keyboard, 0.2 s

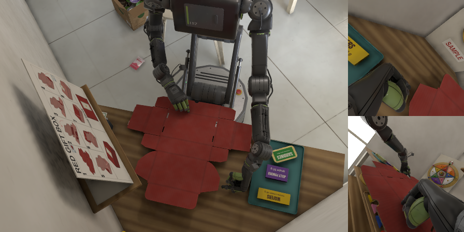R -76 1477 683, 31 78 -53, 41 -62 -67, 0, tips 21 44 80, 17 48 125, 6 43 74, -10 40 66, -22 39 60. L 76 1428 305, -91 40 -10, -32 -54 78, 0, tips 21 -44 80, 17 -47 124, 6 -44 75, -10 -40 66, -22 -39 60. Base. Camera 2315, -9 91 40, 100 9 0

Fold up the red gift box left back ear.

R> f1 L> f3 s1 i1 q1 j1
